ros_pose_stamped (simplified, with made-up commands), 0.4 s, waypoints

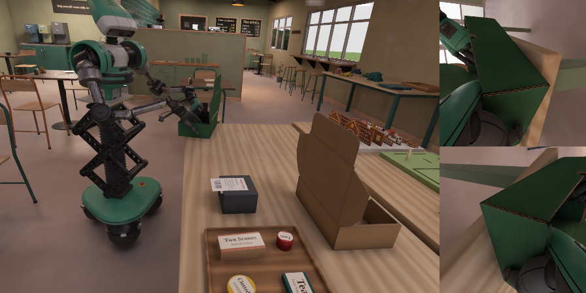R 580 -124 830, 74 -16 -66, -10 94 -34, 4, tips 17 43 123, 20 63 125, 4 60 124, -12 56 120, -28 61 109. L 538 138 830, 68 8 -72, -5 100 7, 4, tips 15 -38 123, 21 -57 125, 4 -57 126, -12 -57 121, -27 -57 109. Base. Camera 934 -1396 1315, -16 91 -39, 98 20 5
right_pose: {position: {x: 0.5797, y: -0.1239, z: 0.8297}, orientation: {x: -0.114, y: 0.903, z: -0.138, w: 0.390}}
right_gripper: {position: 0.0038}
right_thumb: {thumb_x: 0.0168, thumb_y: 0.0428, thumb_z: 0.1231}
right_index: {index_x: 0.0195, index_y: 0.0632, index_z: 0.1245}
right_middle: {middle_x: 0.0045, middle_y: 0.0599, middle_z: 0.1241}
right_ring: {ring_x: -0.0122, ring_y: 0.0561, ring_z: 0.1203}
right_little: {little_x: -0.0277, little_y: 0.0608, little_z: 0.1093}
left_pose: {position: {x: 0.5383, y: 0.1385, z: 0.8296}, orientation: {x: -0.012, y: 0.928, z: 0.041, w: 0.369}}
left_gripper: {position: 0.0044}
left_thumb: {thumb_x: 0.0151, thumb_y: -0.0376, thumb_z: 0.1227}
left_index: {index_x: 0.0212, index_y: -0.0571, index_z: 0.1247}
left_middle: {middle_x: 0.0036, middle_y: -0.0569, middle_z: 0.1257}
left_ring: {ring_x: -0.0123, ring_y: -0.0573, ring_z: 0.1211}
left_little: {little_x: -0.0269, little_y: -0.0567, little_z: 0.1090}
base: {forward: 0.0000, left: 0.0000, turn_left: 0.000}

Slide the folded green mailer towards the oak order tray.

right_pose: {position: {x: 0.5801, y: -0.1244, z: 0.8191}, orientation: {x: -0.114, y: 0.902, z: -0.142, w: 0.391}}
right_gripper: {position: 0.0000}
right_thumb: {thumb_x: 0.0186, thumb_y: 0.0693, thumb_z: 0.1096}
right_index: {index_x: 0.0203, index_y: 0.0500, index_z: 0.1204}
right_middle: {middle_x: 0.0043, middle_y: 0.0549, middle_z: 0.1222}
right_ring: {ring_x: -0.0119, ring_y: 0.0565, ring_z: 0.1204}
right_little: {little_x: -0.0279, little_y: 0.0608, little_z: 0.1093}
left_pose: {position: {x: 0.5395, y: 0.1400, z: 0.8090}, orientation: {x: -0.007, y: 0.921, z: 0.045, w: 0.386}}
left_gripper: {position: 0.0000}
left_thumb: {thumb_x: 0.0168, thumb_y: -0.0510, thumb_z: 0.1179}
left_index: {index_x: 0.0207, index_y: -0.0483, index_z: 0.1217}
left_middle: {middle_x: 0.0041, middle_y: -0.0505, middle_z: 0.1231}
left_ring: {ring_x: -0.0121, ring_y: -0.0559, ring_z: 0.1201}
left_little: {little_x: -0.0275, little_y: -0.0565, little_z: 0.1087}
base: {forward: 0.0000, left: 0.0000, turn_left: -0.001}
